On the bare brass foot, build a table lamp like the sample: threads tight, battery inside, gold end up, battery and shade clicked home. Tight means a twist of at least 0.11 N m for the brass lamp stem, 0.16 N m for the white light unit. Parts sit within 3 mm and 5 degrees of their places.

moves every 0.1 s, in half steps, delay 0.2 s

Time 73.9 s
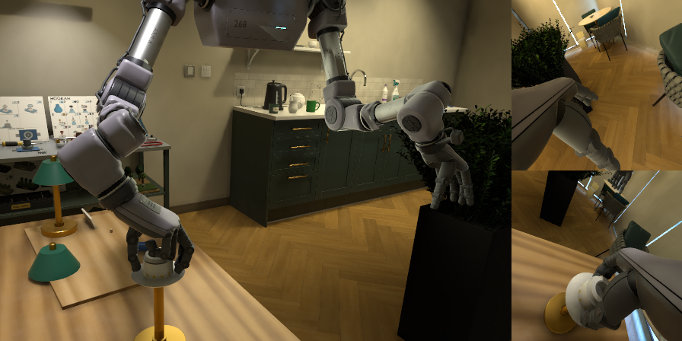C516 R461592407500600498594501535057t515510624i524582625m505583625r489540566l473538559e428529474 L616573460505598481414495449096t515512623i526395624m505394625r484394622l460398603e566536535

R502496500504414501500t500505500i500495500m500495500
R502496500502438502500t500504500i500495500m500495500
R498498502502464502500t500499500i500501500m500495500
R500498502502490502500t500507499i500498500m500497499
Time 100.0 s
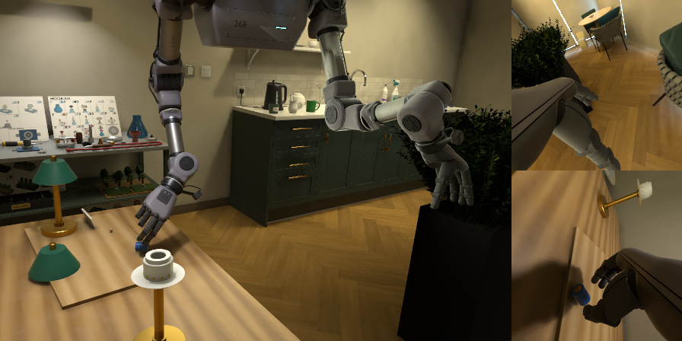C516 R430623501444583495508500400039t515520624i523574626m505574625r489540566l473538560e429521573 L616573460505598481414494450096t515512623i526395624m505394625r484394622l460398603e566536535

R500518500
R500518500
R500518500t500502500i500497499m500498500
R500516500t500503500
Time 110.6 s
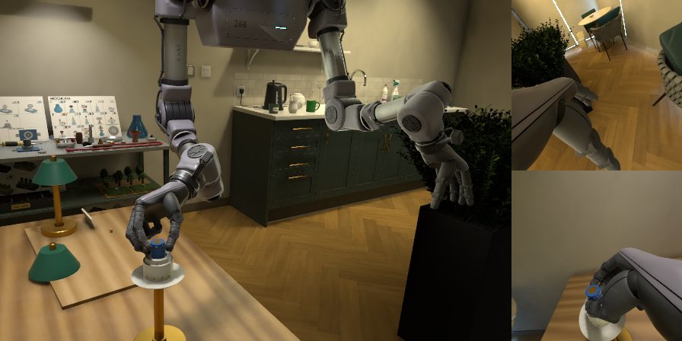C516 R461583408523562425406493466023t515527624i522565625m505564624r488543556l472541551e446543526 L616573460505598481414494450096t515512623i526395624m505394625r484394622l460398603e566536535

R500482500t500496500i500504500m500505500
R500468500502500502500t500500501i500500501m500501501r501497510l501497509
R500464498517502504500t500504500i500496500m500497501
R501470494534506505500t500505500m500497501
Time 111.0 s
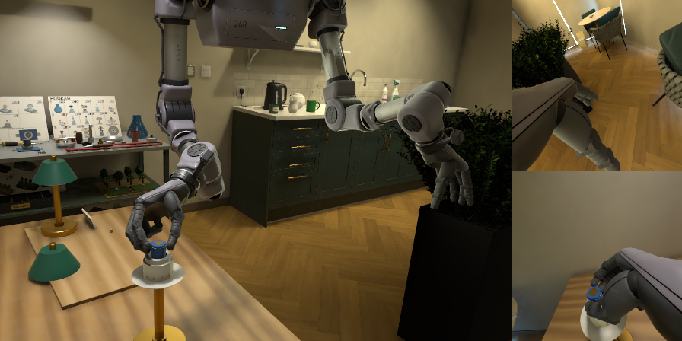C516 R461580408523562425406493466028t515525624i522568625m505568624r488543556l472540551e446543527 L616573460505598481414494450096t515512623i526395624m505394625r484394622l460398603e566536535

R504480489551510507500t500505500i499494500m500495500l500500502
R504490491559510510500t500504500m500495500r500500501
R506494490564510511500i500496500m500495500
R506496490564512513500t500503500i499494500m500495500
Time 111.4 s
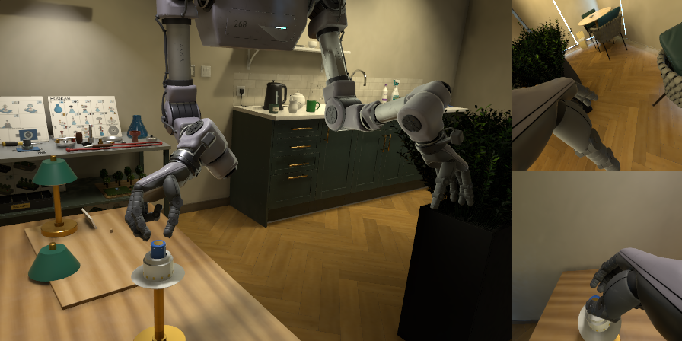C516 R461576407516581444405498470018t515530624i522563625m505563625r489540566l473538560e454543517 L616573461505598481414495450096t515512623i526395624m505394625r484394622l460398603e566536535

R504496489558512514500t500503500m500495500
R502496489552512515500t500504500i499495500m500495500
R501496494539508512500t500504500i499494500m500495500
R503498495526506507500t500504500m500495500
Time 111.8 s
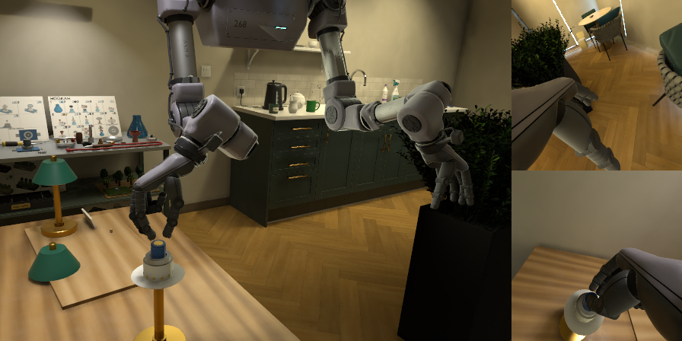C516 R462576406507597479403502477009t515533624i521557626m505558625r489540566l473538560e460541501 L616573460505598481414495450096t515512623i526395624m505394625r484394622l460398603e566536535

R502500498513504503500t500504500m500496500
R500500500t500504500i500498499
R498500500502500502500t500504501
Rt500504500
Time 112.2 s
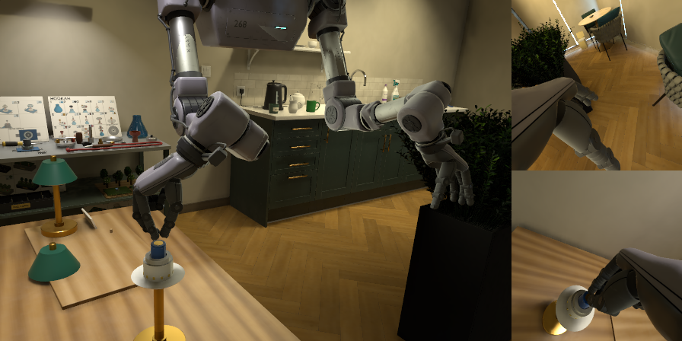C516 R462575406500600499402500482000t515538624i521551626m505551625r489540566l473538560e464537489 L616573460505598481414495450096t515512623i526395624m505394625r484394622l460398603e566536535

Rt501506498i500496499m500497499r500500499l500500499
Rt502510496i499493498m500495497r500500497l500500497
Rt501503499i500496499m500498499
Rt501503499r500500497l500500497
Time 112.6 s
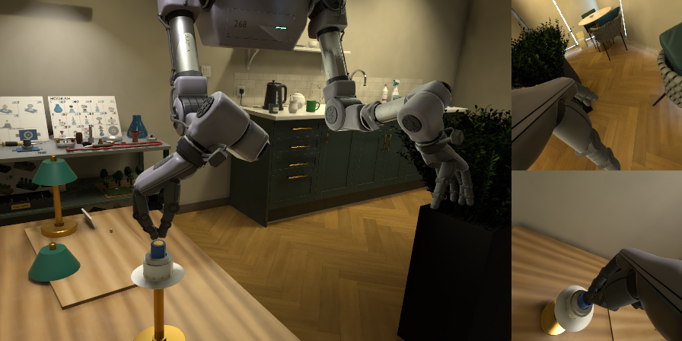C516 R461575406500600500402500482000t515541625i521552626m505551626r489540566l473538560e464537489 L616573460505598481414494450096t515512623i526395624m505394625r484394622l460398603e566536535

R500502500r500500497
R500510502r500501498l500501498
R501516504l500501499
R500520502
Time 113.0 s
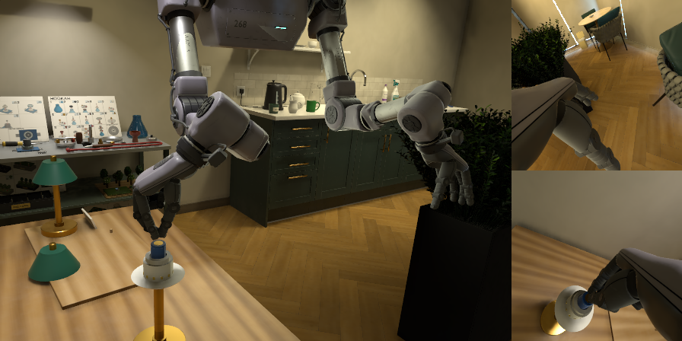C516 R461575406500600500402500482000t515541624i521551626m505550625r489540562l473538556e464537489 L616573460505598481414494450096t515512623i526395624m505394625r484394622l460398603e566536535

R500520502
R500518502t501505498m500498499
R501522504t501511496i500494498m500496498r500500499
R499526506t502516494i499492497m500494497r500501498l500501498
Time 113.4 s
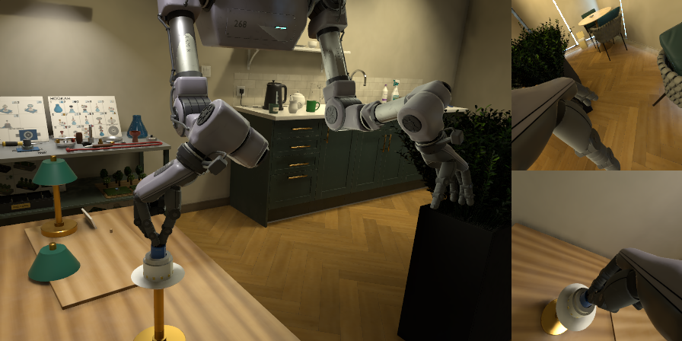C516 R461579406500600500402500482000t515540625i521550625m505549624r488541561l473538555e464537490 L616573460505598481414494450096t515512623i526395624m505394625r484394622l460398603e566536535

R500532508r500501497
R500536510l500501498
R499540513m500496498r500501497l500501498
hold
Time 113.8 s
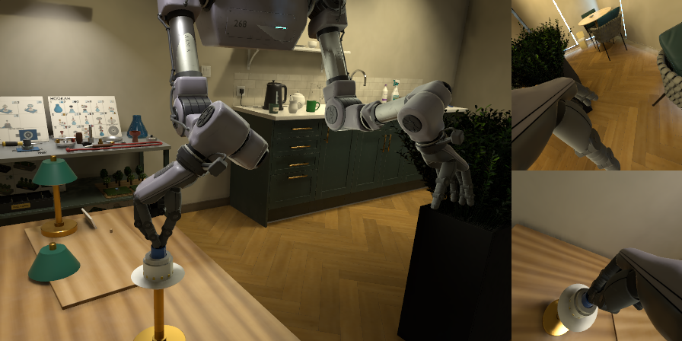C516 R462579406500600499402500482000t513540624i521549625m505547624r488542559l472539553e464538490 L616573460505598481414494450096t515512623i526395624m505394625r484394622l460398603e566536535

hold
R499542515
R499544515
R499546515
R499548516
hold
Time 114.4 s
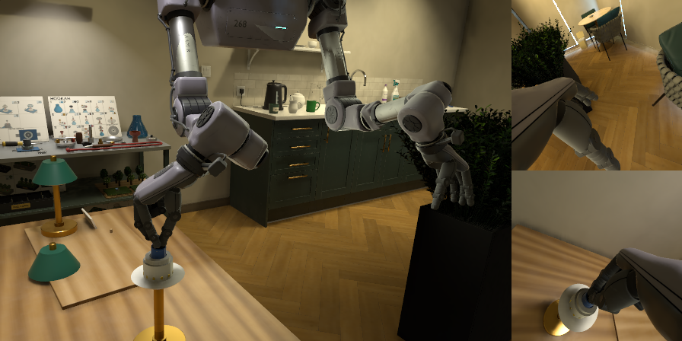C516 R462579406500600498402500482000t513540624i521548625m505547623r488543556l472540551e464538490 L616573460505598481414494450096t515512623i526395624m505394625r484394622l460398603e566536535

hold
R499550516
R499554516
R498556519
R498558519
R499504506500500500500
hold
Rl500500499 L501500504
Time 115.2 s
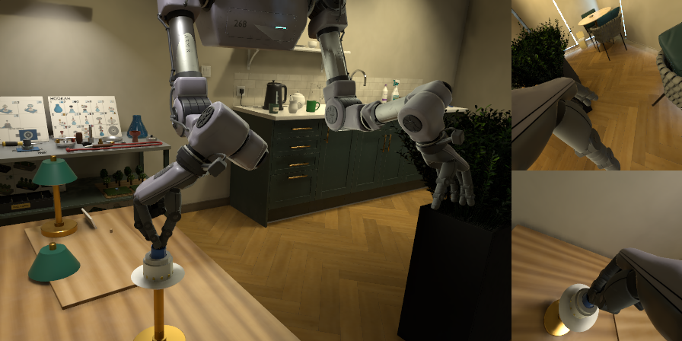C516 R462579406500600498402500482000t513540624i520548625m505547623r488543556l472540551e464538490 L616573460505598481414494450096t515512623i526395624m505394625r484394622l460398603e566536535

R500506502
hold
R500504502
R500494502502500502500
